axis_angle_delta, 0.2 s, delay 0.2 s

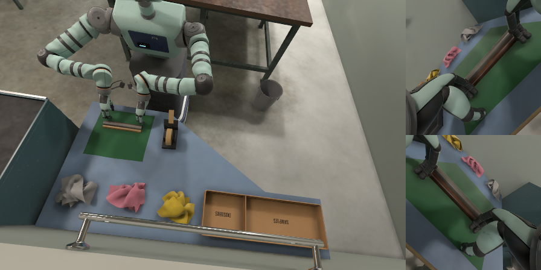R 492 -146 15, 0 0 -100, 100 0 0, 32, tips 13 17 104, 17 61 105, 4 62 105. L 491 18 14, 0 0 -100, -100 0 0, 32, tips 12 -17 104, 18 -61 106, 3 -62 105. Base. Camera 961 297 875, -44 5 -90, -12 99 11

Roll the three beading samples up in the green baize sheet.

right position: 0.0 0.0 -0.2; gripper: 3.2; thumb: 0.0 0.0 0.0; index: 0.0 0.0 0.0; middle: 0.0 0.0 0.0
left position: 0.0 0.0 -0.4; gripper: 3.2; thumb: 0.0 -0.1 0.0; index: 0.0 0.0 0.0; middle: 0.0 0.0 0.0
